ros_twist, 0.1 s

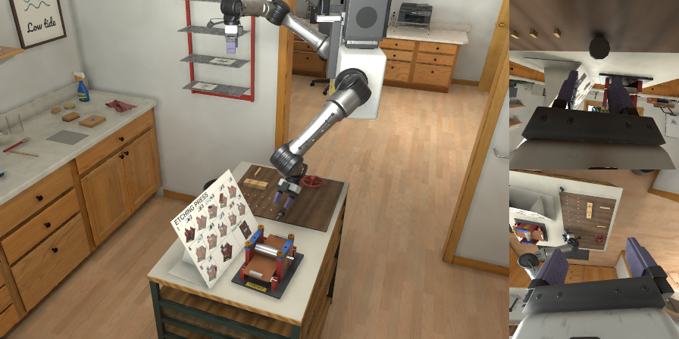R 544 -87 699, 0 0 -100, 0 -100 0, 94. L 298 230 83, 39 52 -76, -80 60 0, 49. Base. Camera 345 1841 1195, 4 -86 -50, -100 -5 1

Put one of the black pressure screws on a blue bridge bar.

right_twist: {linear: {x: 0.000, y: 0.000, z: 0.000}, angular: {x: 0.00, y: 0.00, z: 0.00}}
right_gripper: {position: 0.094}
left_twist: {linear: {x: 0.000, y: 0.000, z: 0.000}, angular: {x: 0.00, y: 0.00, z: 0.00}}
left_gripper: {position: 0.049}
cmd_vel: {linear: {x: 0.000, y: 0.000}, angular: {z: 0.00}}
